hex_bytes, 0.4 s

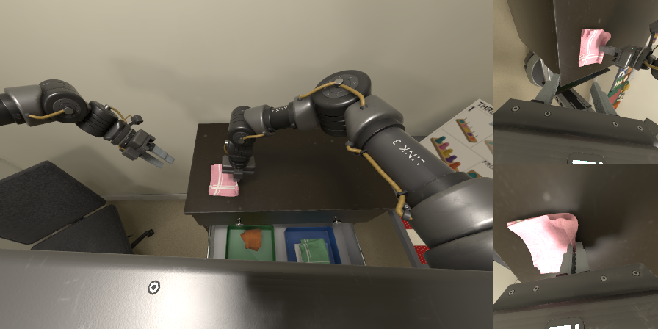R -40 648 356, -11 99 0, 99 11 2, 3. L -273 521 348, 60 79 -13, 77 -62 -17, 60. Base. Camera 1054, 0 84 54, 100 0 0

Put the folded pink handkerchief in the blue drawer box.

7E97B770D85F7EE7E9FFF800800800800800800748800800800
